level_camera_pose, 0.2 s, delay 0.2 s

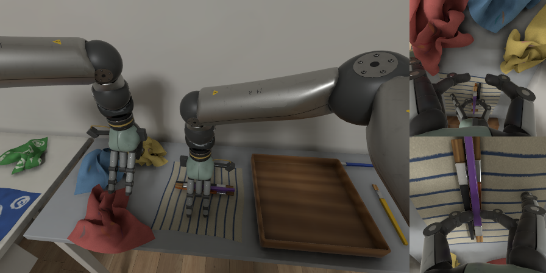R -12 538 370, 0 100 -5, -10 -5 -99, 10, tips 0 -16 128, 23 83 143, 0 11 130, -23 91 139. L -204 445 392, -1 100 0, 10 0 99, 24, tips 0 22 129, 23 -101 131, 0 -20 130, -23 -102 129. Base. Camera 551, 0 66 76, 100 0 0
R497635343500600495490495401010t500500500i500500500m500500500r500500500 L449611348499600500510500599024t500500500i500500500m500500500r500500500 B500500500

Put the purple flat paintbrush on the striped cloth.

R497634343500600495490495401009t500499501 L449611348499600500511500599024i500498498
